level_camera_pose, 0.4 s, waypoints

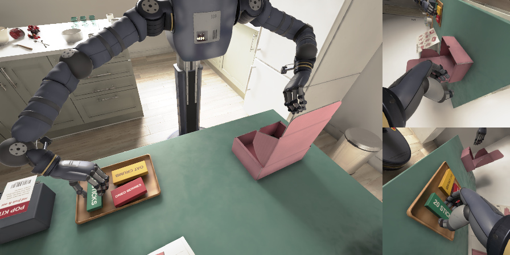R -309 539 272, 16 94 -31, 93 -4 37, 39, tips 14 20 125, 20 74 126, 4 73 126, -13 70 122, -27 72 110. L 412 432 547, 32 71 -63, 89 0 45, 33, tips 15 -23 125, 21 -71 125, 4 -71 125, -12 -72 121, -28 -73 109. Base. Camera 1419, 0 70 72, 100 0 0
R423635318516594469593496537039t500500500i500500500m500500500r500500500l500500500 L603608387532571437589500545033t500500500i500500500m500500500r500500500l500500500 B500500500

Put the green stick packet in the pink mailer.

R422633318516594470593496537024t501511498i501493498m500497498r500499500l500498500 L603608387532571437589500545034
